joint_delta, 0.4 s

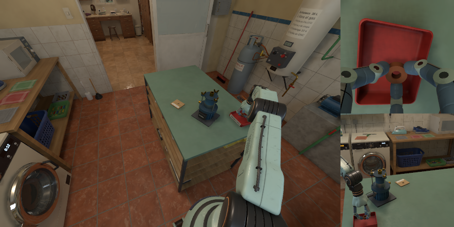R joints 50 72 39 4 53 58, 484 -582 881, 15 -18 -97, -33 -94 12, 24, tips 0 -20 146, 17 9 147, -18 9 146. Torso joints 319. Base. Camera 44 182 1573, 66 -25 -71, -35 -94 0

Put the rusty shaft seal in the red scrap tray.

R498537489500469500485t500511495i492492495m507494496 B500500500
